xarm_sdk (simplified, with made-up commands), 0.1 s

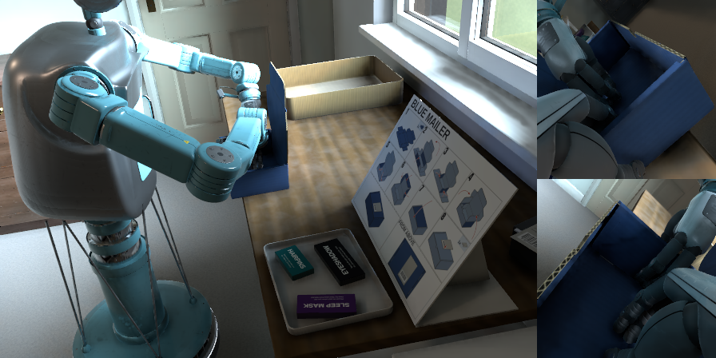R 431 20 768, 1 0 -100, 10 99 0, 18, tips 15 30 124, 21 64 125, 4 63 125. L 432 158 774, 0 0 -100, -8 100 0, 25, tips 16 -40 122, 21 -80 125, 4 -80 125. Base. Camera 415 -1221 1457, 3 86 -50, 99 -10 -10
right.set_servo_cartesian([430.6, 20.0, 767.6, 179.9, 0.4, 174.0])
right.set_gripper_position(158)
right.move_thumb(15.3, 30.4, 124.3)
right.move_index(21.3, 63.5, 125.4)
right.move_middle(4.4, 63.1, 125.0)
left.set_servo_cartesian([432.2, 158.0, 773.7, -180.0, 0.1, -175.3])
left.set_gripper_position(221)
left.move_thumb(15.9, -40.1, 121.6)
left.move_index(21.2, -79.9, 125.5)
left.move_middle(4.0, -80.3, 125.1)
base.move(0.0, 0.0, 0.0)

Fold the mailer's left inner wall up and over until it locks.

right.set_servo_cartesian([427.8, 18.0, 753.8, 180.1, 0.0, 174.0])
right.set_gripper_position(155)
right.move_thumb(18.3, 30.8, 124.7)
right.move_index(20.3, 63.5, 124.4)
right.move_middle(4.4, 63.2, 124.7)
left.set_servo_cartesian([432.8, 159.4, 772.5, -180.1, 0.0, -175.2])
left.set_gripper_position(0)
left.move_thumb(18.9, -64.0, 109.9)
left.move_index(20.1, -59.3, 121.5)
left.move_middle(4.0, -68.5, 122.5)
base.move(0.0, -0.1, 0.0)
